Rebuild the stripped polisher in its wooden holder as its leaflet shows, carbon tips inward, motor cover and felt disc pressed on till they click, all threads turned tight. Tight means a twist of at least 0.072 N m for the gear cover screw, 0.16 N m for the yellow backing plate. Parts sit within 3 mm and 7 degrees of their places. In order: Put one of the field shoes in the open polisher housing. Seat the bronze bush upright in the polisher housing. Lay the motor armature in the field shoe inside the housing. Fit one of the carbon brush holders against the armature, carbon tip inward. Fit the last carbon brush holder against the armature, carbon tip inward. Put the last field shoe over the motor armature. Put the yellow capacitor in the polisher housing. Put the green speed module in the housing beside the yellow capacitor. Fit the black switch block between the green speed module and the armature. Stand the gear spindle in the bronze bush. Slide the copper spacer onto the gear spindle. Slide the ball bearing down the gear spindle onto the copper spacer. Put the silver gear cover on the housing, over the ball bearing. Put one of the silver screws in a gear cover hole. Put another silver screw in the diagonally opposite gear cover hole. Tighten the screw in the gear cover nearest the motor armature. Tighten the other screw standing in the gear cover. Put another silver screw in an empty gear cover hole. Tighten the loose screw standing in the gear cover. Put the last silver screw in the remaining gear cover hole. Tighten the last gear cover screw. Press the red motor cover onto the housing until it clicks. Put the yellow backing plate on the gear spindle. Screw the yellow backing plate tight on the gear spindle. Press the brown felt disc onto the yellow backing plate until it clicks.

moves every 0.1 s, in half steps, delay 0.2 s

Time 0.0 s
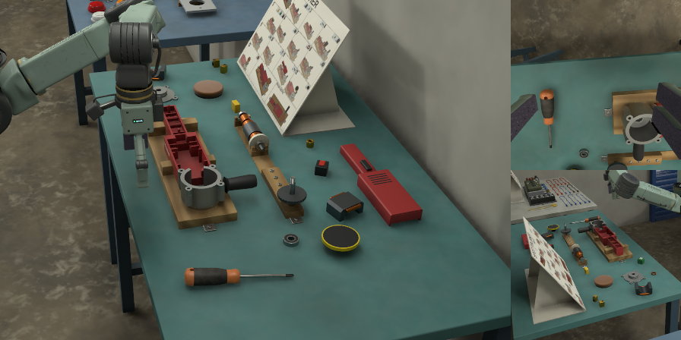C533 R450697548500600500479500598120e438662634

hold
R499502516500494500500
R497506539500482500500
R495512571500468500500
R493516595500458500500
R490518610500452500500
R489516611500450500500
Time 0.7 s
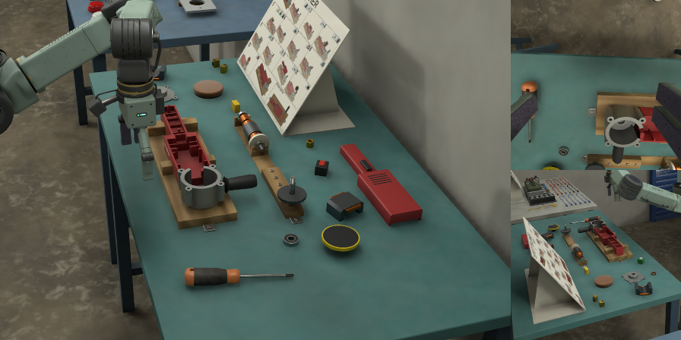C533 R449699558500600500464500593120e435662641

R490518614501448503500
R491518612501448503500
R492518614502448501500
R491518612502450501500
R491518612502450501500
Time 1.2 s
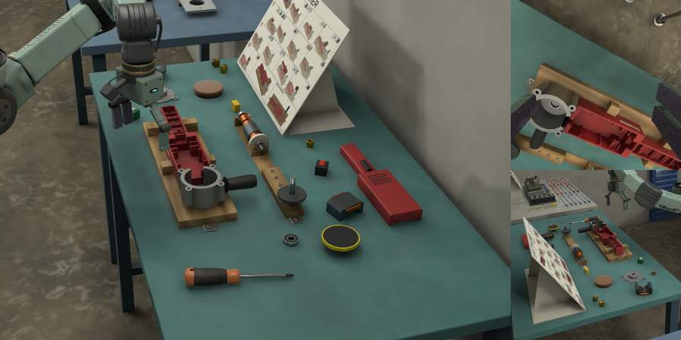C533 R447704587500600499426501568120e419666667

R490518614502448501500
R491518612502450501500e404514555
R491518612502450501500e402514547
R491518615502450501500e398508539
R491518612502450501500e393486526
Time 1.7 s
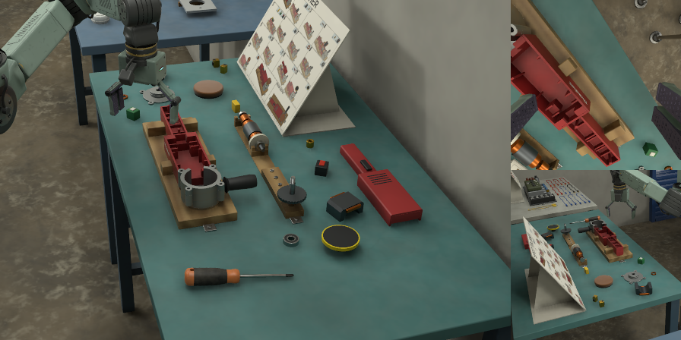C533 R444708616500600499404500528120e396671686

R491518612502448501500e395484518
R490516610501450498500e412498512
R492518614501450498500
R492518611500450500500
R492518611502450501500
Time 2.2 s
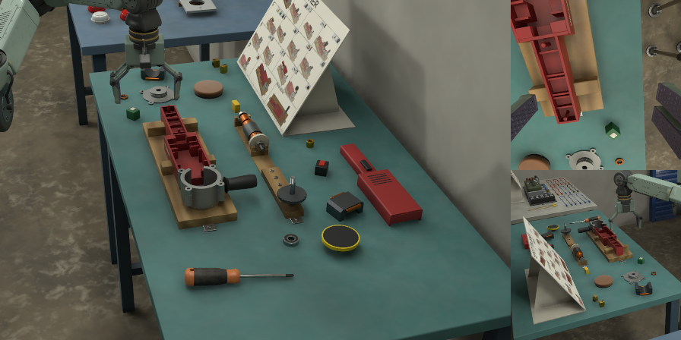C533 R442713646500600499401500483120e369671693

R490518614502448501500
R491518612502450501500
R491518615503450499500
R492518611503450499500
R491518612501448498500
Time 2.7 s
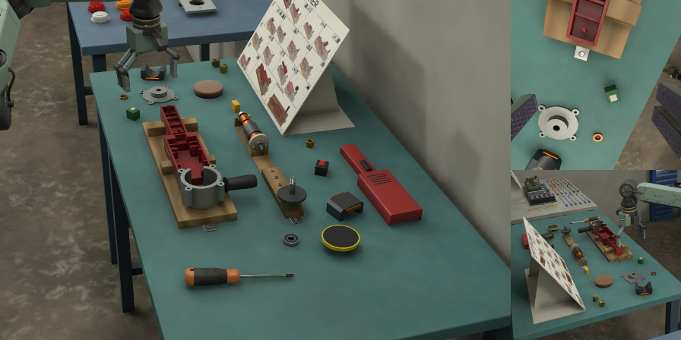C533 R440718675499600499419499442120e354674694

R491518612501448498500
R491518612502450501500
R492518611502452501500
R494518612503450499500
R495518610503450499500
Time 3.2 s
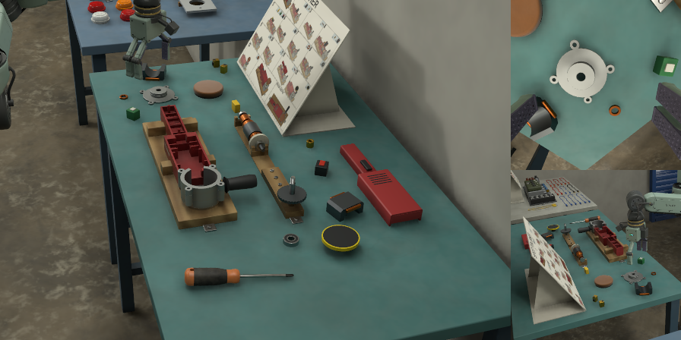C533 R437722704500600499453499412120e349676694

R496516601503454499500
R494514586503462499500
R496510565503470499500
R500506539501482498500
R501502516
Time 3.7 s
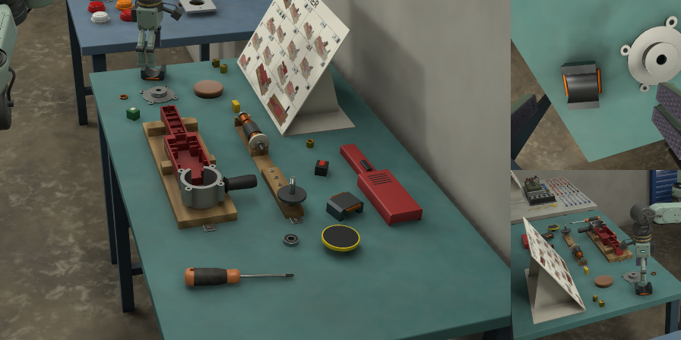C533 R435727730500600499491499400120e352678695

hold
R501498498502500501500
hold
R501500498500500500488
R500504500
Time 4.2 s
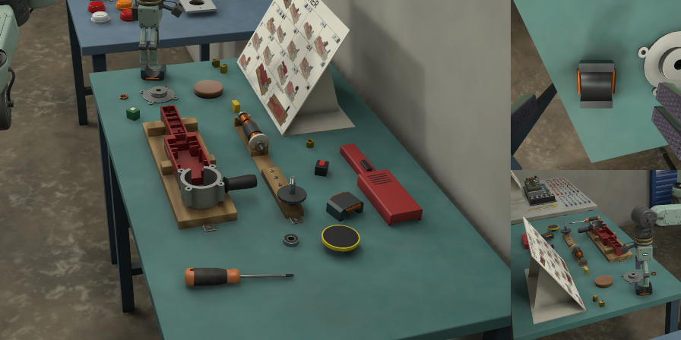C533 R435727733500600500497500400120e354679695

R500508500500500500476
R502510501
R503510499500500500475
R501510498
R501512498500500500484
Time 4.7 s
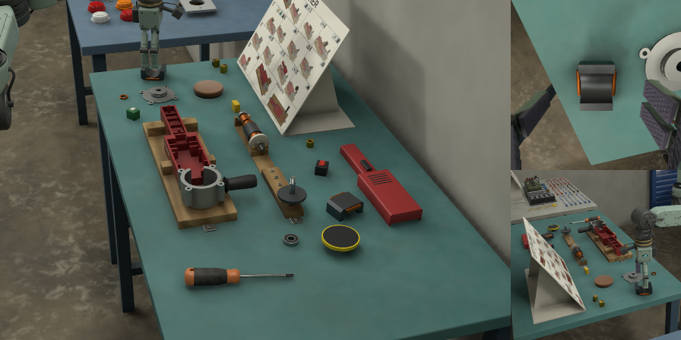C533 R435729733500600500497500400095e354679696

R500514500
R500518500
R500526500
R500534500
R500534500
